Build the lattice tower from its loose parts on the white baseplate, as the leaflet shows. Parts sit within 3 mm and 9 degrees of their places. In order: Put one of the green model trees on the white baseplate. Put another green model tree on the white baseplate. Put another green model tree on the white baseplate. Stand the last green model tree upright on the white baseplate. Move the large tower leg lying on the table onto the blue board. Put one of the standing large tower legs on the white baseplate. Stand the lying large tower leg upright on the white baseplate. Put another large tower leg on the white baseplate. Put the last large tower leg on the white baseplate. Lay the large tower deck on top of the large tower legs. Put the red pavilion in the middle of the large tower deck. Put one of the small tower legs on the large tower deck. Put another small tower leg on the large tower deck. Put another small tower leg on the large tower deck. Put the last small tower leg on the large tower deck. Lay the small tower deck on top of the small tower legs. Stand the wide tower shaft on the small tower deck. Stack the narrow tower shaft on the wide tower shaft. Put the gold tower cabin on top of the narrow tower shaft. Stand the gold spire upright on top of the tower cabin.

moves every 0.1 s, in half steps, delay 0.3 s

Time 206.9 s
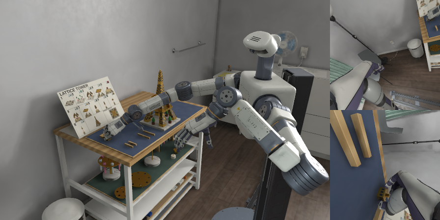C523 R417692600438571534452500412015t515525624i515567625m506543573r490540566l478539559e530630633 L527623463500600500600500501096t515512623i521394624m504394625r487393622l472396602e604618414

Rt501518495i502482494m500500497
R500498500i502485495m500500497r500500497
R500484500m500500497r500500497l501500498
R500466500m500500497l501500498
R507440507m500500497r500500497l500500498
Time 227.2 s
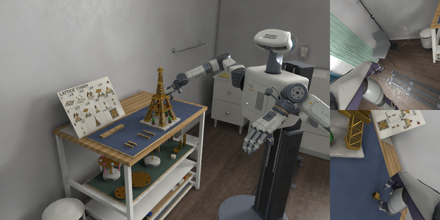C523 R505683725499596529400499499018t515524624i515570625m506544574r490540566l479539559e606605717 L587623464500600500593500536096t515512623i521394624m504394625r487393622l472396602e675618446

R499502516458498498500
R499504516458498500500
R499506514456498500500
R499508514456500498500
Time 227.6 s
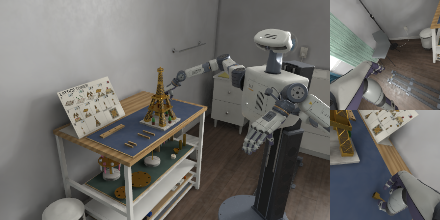C523 R505683728500600502400500499018t515524624i515570625m506544574r490540566l479539559e605606717 L587623464500600500593500536096t515512623i521394624m504394625r487393622l472396602e675618446

R499510510458500498500
R499512508460500498500
R499508506472500499500
R498502502486500501500
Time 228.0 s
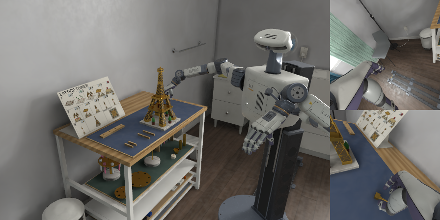C523 R505685729501596473400500499018t515524624i515570625m506544574r490540566l479539559e602613716 L587623464500600500593500536096t515512623i521394624m504394625r487393622l472396602e675618446

hold
hold
hold
R502512496
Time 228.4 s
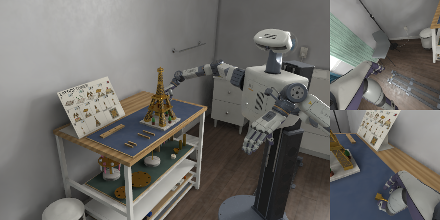C523 R505685730501591458400500498018t515524624i515570625m506544574r490540566l479539559e595616715 L586623465500600500593500536096t515512623i521394624m504394625r487393622l472396602e675618446

R503522492502498500500
R503528490
R501526492t500504500i500495500
R499522494
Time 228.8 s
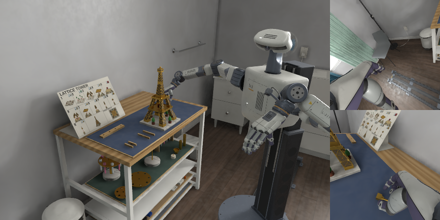C523 R505687729501591458400500498018t515524624i515570625m506544574r490540566l479539559e595616715 L587623464500600500593500536096t515512623i521394624m504394625r487393622l472396602e675618446

R498518496t500504500
Rt501503500i501495499
Rt500501500i500499500
Rt500503499i500495499r500500499
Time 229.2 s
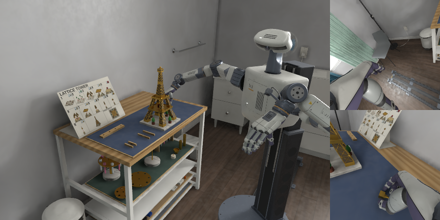C523 R505692728501591459400500497013t515527624i515566626m506544574r490540566l479539559e594617715 L587623464500600500593500536096t515512623i521394624m504394625r487393622l472396602e675618446

Rt501508498i501491498m500500497r500500497l500501498
Rt501514496i502486495l501500497
Ri502489496m500500497r500500497l501500497
Rt500506499i501495499m500500497r500500497l501501497
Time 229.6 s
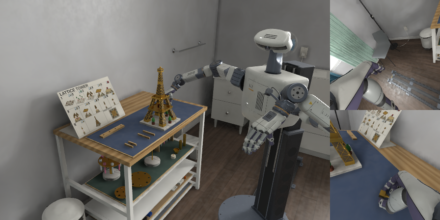C523 R505692727501591459400500497008t515530624i515562625m506544574r490540565l479539559e594617715 L587623464500600500593500536096t515512623i521394624m504394625r487393622l472396602e675618446

R500492500t500504500i500498500m500500497r500500497l500500498
R500476500t500504499i500497499m500500497r500500497l500500498
R500454498t500505499i500494499m500500497r500500497l500500498
R500428498m500500497l500501498
